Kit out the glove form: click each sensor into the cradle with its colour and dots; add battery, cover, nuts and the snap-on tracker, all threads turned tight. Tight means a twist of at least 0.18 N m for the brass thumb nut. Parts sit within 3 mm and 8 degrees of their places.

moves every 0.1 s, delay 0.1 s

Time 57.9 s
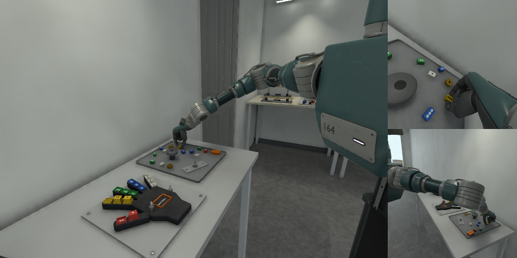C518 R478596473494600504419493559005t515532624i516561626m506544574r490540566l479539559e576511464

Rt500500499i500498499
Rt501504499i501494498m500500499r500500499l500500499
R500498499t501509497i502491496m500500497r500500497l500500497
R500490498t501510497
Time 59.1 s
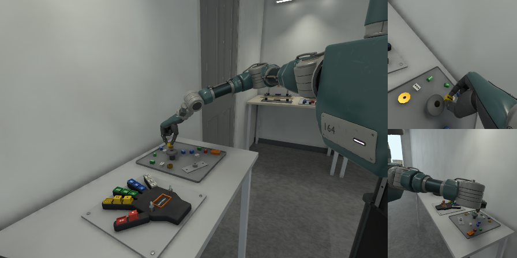C518 R467581447494600501401494515002t515534624i516558625m506544567r491540559l479540553e573511464

R476499443500463500500
R476499443500462500500m500500497r500501499l500501499e461508491
R476499443500462501500e458506488
R475499443500462501500
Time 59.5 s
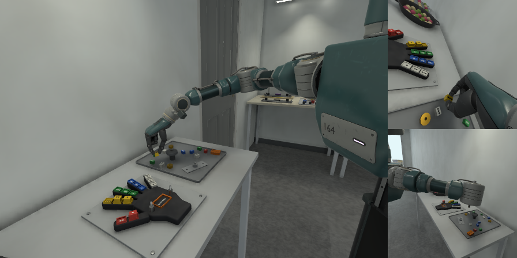C518 R458581426495600498406494467002t515534624i516558625m506544565r490541557l479541552e559514461

R476500443500462500500m500501499r500502499l500501499
R476500442499462500500
R476499442499463500500
R476499443500464501500
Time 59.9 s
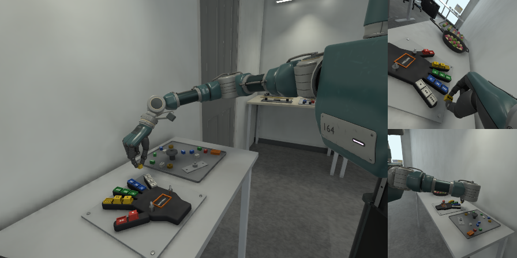C518 R445581398497600494443493418003t515534624i516558625m506545562r490543556l478542551e538520451

R477500443500467501500
R479501446500473500500e451506445
R481502452500480500500e458501446
R486505466501488501500
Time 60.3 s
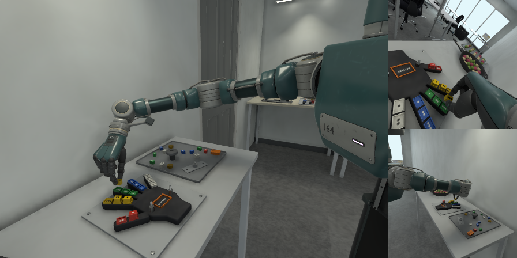C518 R437582377500600492481492402003t515534624i516558625m506545562r490543556l478542551e515525430

R492508479501494501500
R497506491
hold
hold
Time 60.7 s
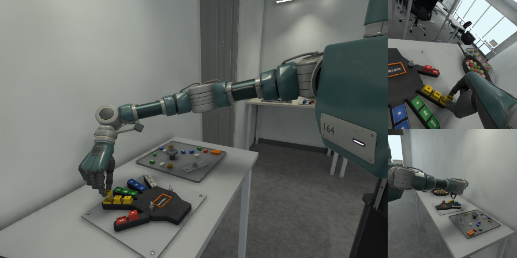C518 R432584366501600493493493400003t515534624i516558625m506545562r490543556l478542551e507526417

hold
R501506498500501500500
R501512498500503500500
R502511498
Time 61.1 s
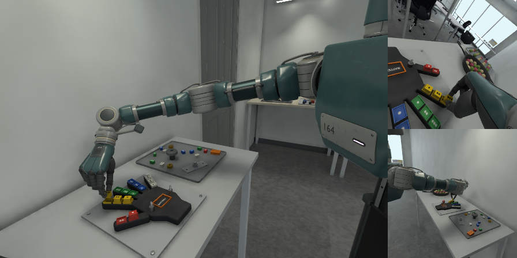C518 R432586366500600493492493401003t515534624i516558625m506545562r490543556l478542551e508526417

R502506499
R502503499
hold
R501501499
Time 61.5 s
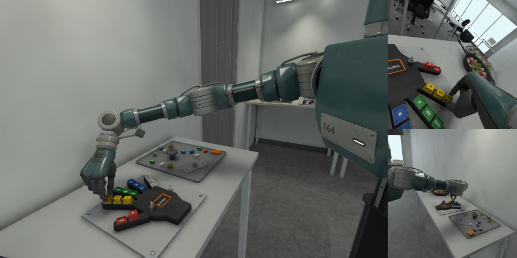C518 R432589366500600493490493401003t515534624i516558625m506545562r490543556l478542551e508528417

hold
Rt501512497i502487496m500500501
R502502499t503523492i504477490m500499502r500500501l501499501
Rt504532485i506468483
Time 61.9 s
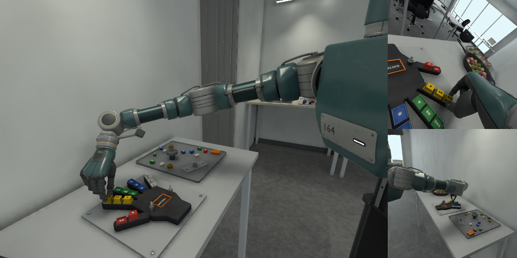C518 R432589366500600493491493401003t515534624i516558625m506545563r490543556l478542551e508528417

R502505500t504533484i506468482m500500501
R502507500i505467482m500500499r499500500
R502509500t505532485r499500499l500501499
R502512501m500500499
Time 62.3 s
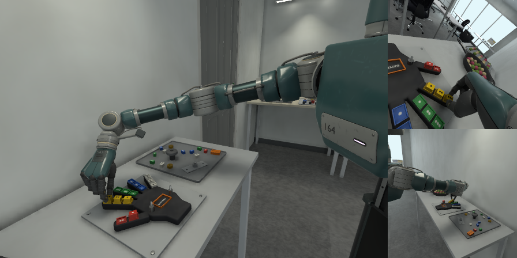C518 R432589366500600492490492401000t515536623i517558625m506545564r490543557l479541552e508528417

R503514501
R503517501
R503519502
R503521502
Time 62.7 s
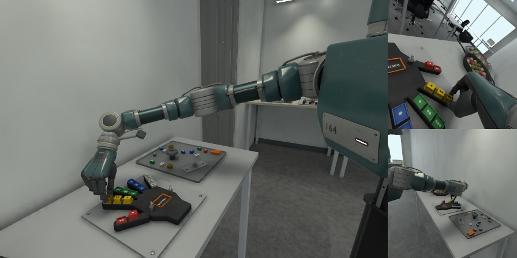C518 R432589366499600492490492401000t515536623i516558625m506545563r490543556l478542551e508529416

hold
R503519502
R502514501
R502509500t503524490i504474488
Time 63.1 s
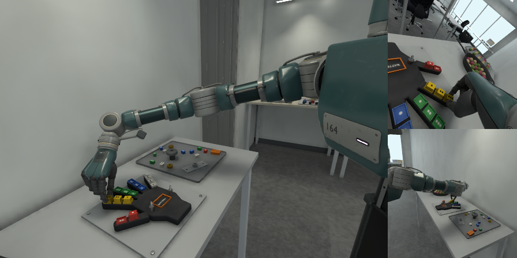C518 R432589367499600491490491401000t515536623i516558625m506545563r490543556l478542551e508529416

R502505499t501509497i501491497
R502502499t500499500i500501500
R502501499t500499500i499501500
Rt500499500i500501500
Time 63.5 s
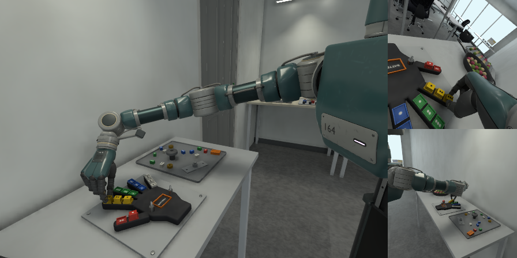C518 R432589367500600492491493401003t515534623i516560626m506545563r490543556l478542551e508529416

Rt500498500i500501500
Rt500496500i500503500
Ri499504499
Rt500498500m500500501r500500501
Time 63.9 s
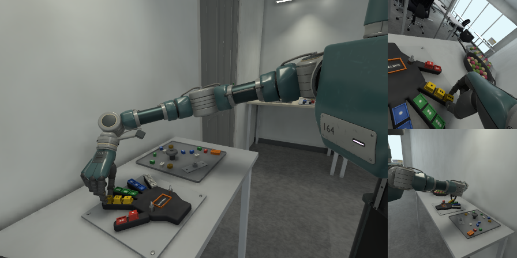C518 R432590367500600493491493401007t515531624i516562626m506545563r490543556l478542551e508529417

Ri499502500m500499505r500498503l500499501
Rm500499504r500498506l501498505
R502499499m500499507r500499504l500498504
Rt501499501m500500505r500500503l501498506
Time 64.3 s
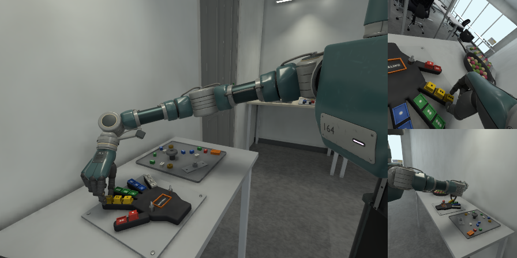C518 R432590367500600493491493401009t515530624i515565626m506544567r490541560l478540554e508529417

Rm500500505r500500502
Rl501499504
R502494500m500500502r500500502
R503484501m500500502r500500502
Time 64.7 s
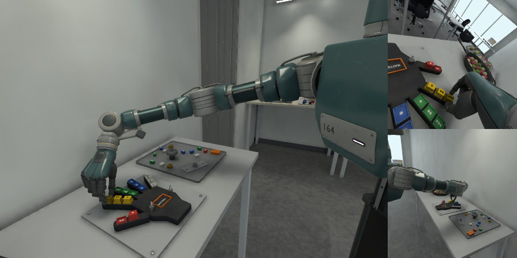C518 R432589367500600493491493401010t515529624i515565626m507543572r490541563l479539559e508529417

R510479512500501500500r500500502e509488519
R522481528500503500500r500500502e521487537
R532487542500505500500
R538493549500506500500
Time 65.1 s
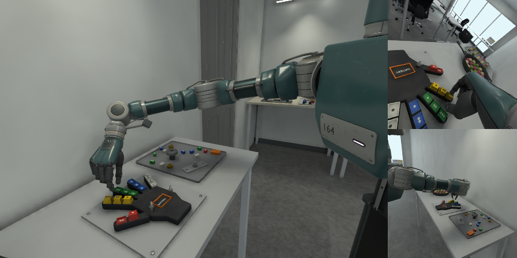C518 R438582375500600493488493401010t515529624i515565626m507543574r490541565l479539560e513525427

R539498551500507500500
R538499551500509500500
R538500551500510499500e548492535
R539500551500510499500e550489531
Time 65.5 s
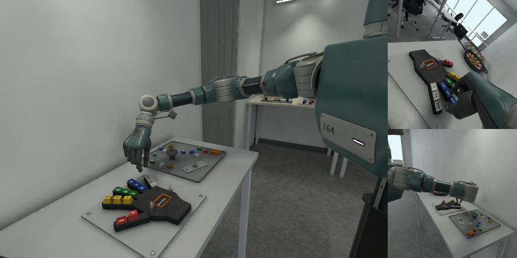C518 R454581398498600493476493403010t515529624i515565626m507543574r490541566l479539560e532523447

R539499551500510500500e549490526
R539499552500510500500e548490521
R539500552500510500500e547487517
R538500551500510500500
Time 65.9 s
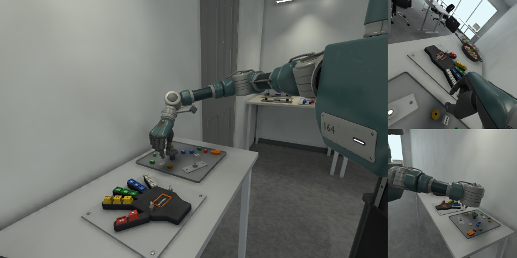C518 R470581421498600493461493408010t515529624i515565626m507543574r490541566l479539560e554518459

R538500551500510499500
R538499552500510499500
R538499552500509500500
R538500551501509500500
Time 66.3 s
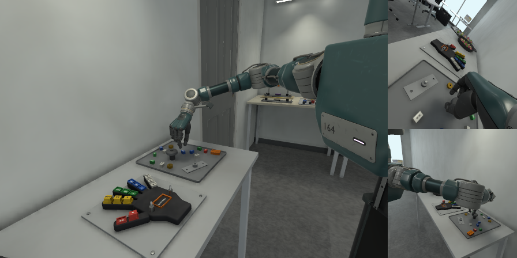C518 R486581444497600493448493415010t515529624i515565626m507543574r490541566l479539560e574511464

R537505549501508500500
R533514544500506500500
R524520533500504500500
R513523517500503499500
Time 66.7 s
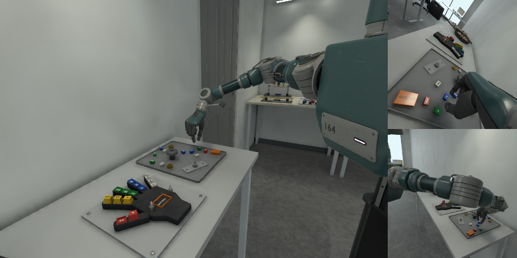C518 R501585465496600494439492421010t515529624i515565626m507543574r490541566l479539560e585505464

R505518505
R502508500
R501501499
hold
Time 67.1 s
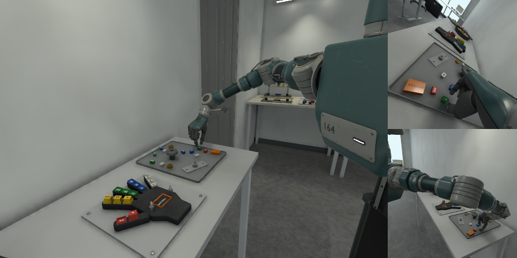C518 R503591468496600494437493422010t515529624i515565626m507543574r490541566l479539560e584506464

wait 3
R500498498
hold
R500499498
hold
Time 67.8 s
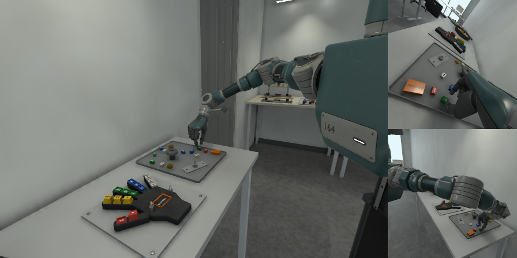C518 R503591467497600494437493422010t515529624i515565626m507543574r490541566l479539560e584506464

hold
R501506499
R501513499
R501512498
R501506498
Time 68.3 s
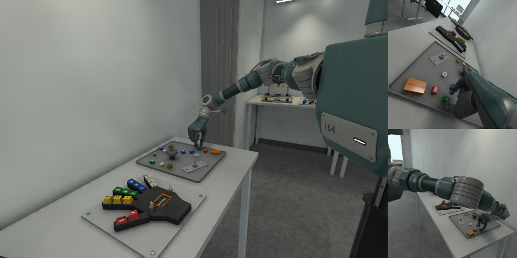C518 R503594467497600494437493422010t515529624i515565626m507543574r490541566l479539560e583507464

R501501499
hold
hold
Rt499503500i500496500
R501499499t500505500i501494500
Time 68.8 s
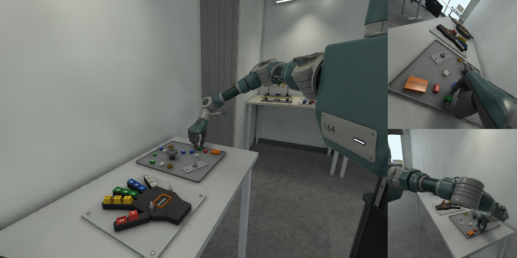C518 R503596467497600494437493422010t515529624i515565626m507543574r490541566l479539560e582507464

Rt500505500i501494500
Rt500505500i501494500
Rt500501499i500498499
Rt500505498i500494498m500500499
